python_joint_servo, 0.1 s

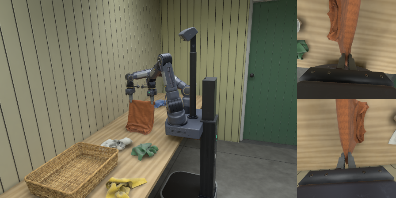R joints -5 57 41 65 -50 84 -133, 555 -11 1050, 0 0 -100, -1 100 0, 9. L joints -61 30 -24 109 -5 57 42, 336 -7 1051, -1 1 -100, 0 -100 -1, 9. Torso joints 571. Base. Camera -407 1658 1612, 41 -87 -28, -91 -41 -5
right.servo_j([-0.094, 0.995, 0.714, 1.131, -0.878, 1.474, -2.316])
right.gripper.move(0.009)
left.servo_j([-1.062, 0.516, -0.413, 1.905, -0.088, 0.988, 0.737])
left.gripper.move(0.009)
torso.move(0.571)
base.move(0.000, 0.000, 0.000)

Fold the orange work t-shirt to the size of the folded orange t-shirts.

right.servo_j([-0.137, 0.980, 0.720, 1.074, -0.858, 1.538, -2.323])
right.gripper.move(0.007)
left.servo_j([-1.075, 0.453, -0.422, 1.879, -0.106, 1.077, 0.738])
left.gripper.move(0.005)
